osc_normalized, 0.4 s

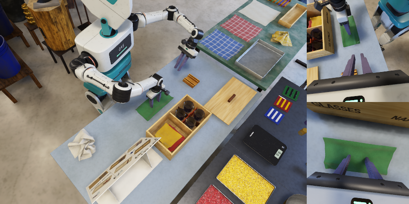R 401 -9 14, 0 0 -100, -22 -98 0, 58. L 427 242 161, -15 -47 -87, -95 31 0, 22. Base. Camera 757 -686 1211, -26 48 -84, 85 53 4

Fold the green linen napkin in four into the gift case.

[0.001, 0.001, -0.018, 0.000, 0.000, 0.000, 0.23, 0.000, 0.000, 0.000, 0.000, 0.000, 0.000, 0.66, 0.000, 0.000, 0.000]
